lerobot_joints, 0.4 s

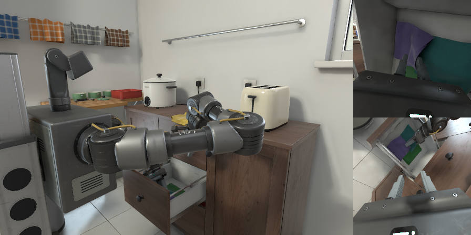R joints 97 50 -79 123 -71 3 20, 510 -193 711, 29 44 -85, 46 71 53, 44. L joints 76 14 -115 75 -28 14 -31, 540 -1 401, -5 -59 -80, 7 80 -59, 24. Torso joints 376. Base. Camera -224 -755 1080, 74 64 -23, 65 -76 -1
{"right_j1.pos": 97.1, "right_j2.pos": 49.5, "right_j3.pos": -78.7, "right_j4.pos": 122.8, "right_j5.pos": -71.1, "right_j6.pos": 2.8, "right_j7.pos": 19.8, "right_grip.pos": 40, "left_j1.pos": 75.9, "left_j2.pos": 14.5, "left_j3.pos": -115.4, "left_j4.pos": 75.1, "left_j5.pos": -27.8, "left_j6.pos": 13.5, "left_j7.pos": -31.0, "left_grip.pos": 22, "t1.pos": 375.8, "forward.pos": 0.0, "left.pos": 0.0, "turn_left.pos": 0.0}

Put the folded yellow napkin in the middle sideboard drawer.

{"right_j1.pos": 97.1, "right_j2.pos": 49.5, "right_j3.pos": -78.7, "right_j4.pos": 122.8, "right_j5.pos": -71.1, "right_j6.pos": 2.8, "right_j7.pos": 19.9, "right_grip.pos": 40, "left_j1.pos": 81.9, "left_j2.pos": 15.6, "left_j3.pos": -116.7, "left_j4.pos": 81.5, "left_j5.pos": -32.4, "left_j6.pos": 11.1, "left_j7.pos": -26.9, "left_grip.pos": 25, "t1.pos": 375.7, "forward.pos": 0.0, "left.pos": 0.0, "turn_left.pos": 0.0}
